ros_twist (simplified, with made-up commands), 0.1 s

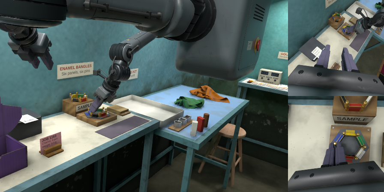R 491 34 64, 52 13 -85, 25 -97 0, 7. L 449 305 287, 37 -64 -68, -87 -50 0, 34. Base. Camera -237 770 436, 52 -81 -28, -82 -56 9

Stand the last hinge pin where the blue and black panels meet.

right_twist: {linear: {x: 0.003, y: -0.001, z: -0.016}, angular: {x: 0.00, y: 0.00, z: 0.00}}
right_gripper: {position: 0.000}
left_twist: {linear: {x: 0.000, y: 0.000, z: 0.000}, angular: {x: 0.00, y: 0.00, z: 0.00}}
left_gripper: {position: 0.034}
cmd_vel: {linear: {x: 0.000, y: 0.000}, angular: {z: 0.00}}
